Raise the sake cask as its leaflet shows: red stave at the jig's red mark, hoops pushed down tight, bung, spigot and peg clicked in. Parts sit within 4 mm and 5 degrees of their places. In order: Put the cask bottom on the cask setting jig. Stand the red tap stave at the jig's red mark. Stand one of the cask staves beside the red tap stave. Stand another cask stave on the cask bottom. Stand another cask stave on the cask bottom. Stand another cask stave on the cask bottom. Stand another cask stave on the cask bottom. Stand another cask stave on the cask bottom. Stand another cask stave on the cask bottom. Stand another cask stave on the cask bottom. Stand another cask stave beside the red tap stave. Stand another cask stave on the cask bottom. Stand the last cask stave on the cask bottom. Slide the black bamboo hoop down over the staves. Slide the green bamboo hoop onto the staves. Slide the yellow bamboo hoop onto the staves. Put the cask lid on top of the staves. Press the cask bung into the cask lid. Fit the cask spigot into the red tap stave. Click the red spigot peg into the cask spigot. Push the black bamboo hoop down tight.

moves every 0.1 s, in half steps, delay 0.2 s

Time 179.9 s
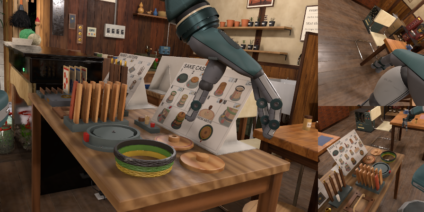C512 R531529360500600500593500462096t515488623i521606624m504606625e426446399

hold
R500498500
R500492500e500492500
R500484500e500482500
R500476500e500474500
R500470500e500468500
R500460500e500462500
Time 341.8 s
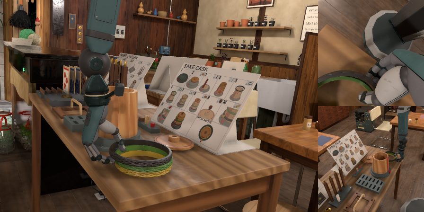C512 R480573430567568530439573469025t515527625i521567625m504567625e467428428

R490496498512500463500
R487498498513498459500
R487498498513498456500
R489498497513500459500
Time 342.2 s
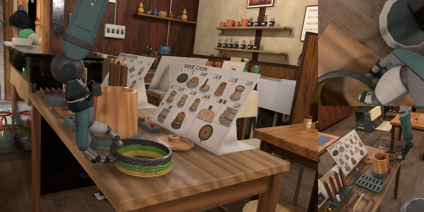C512 R479571429580549534458587475025t515527625i521567625m504567625e468433428

R490498498510500468500
R493498498507500476500
hold
hold
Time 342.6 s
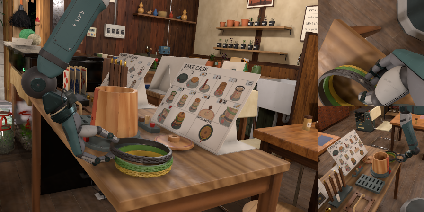C512 R478570429590523538483597482025t515527625i521567625m504567625e468447429

hold
Rt501509500
Rt502516498
Rt502517497
Rt503517495
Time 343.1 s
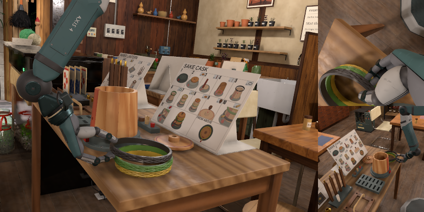C512 R477569429590520538486598483021t515531625i521567625m504567625e467450428

Rt503519493
Rt503520492
Rt502521491
Rt501521490
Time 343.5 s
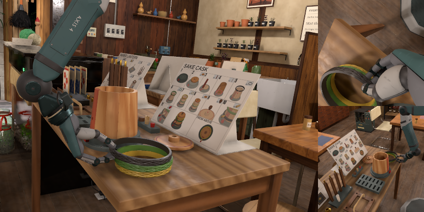C512 R477569429590520538486597483011t518544622i522571626m504570626e467450428

Rt500521489i499492499
Rm500495499
hold
hold
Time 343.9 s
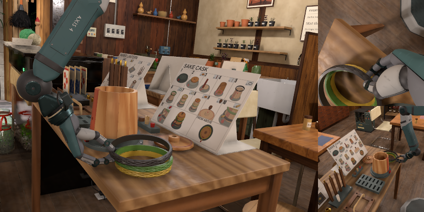C512 R477569429590520538486597483010t518550621i521576626m504574627e467450428

R500484500
R500462500
R499436501500498500500
R499414504
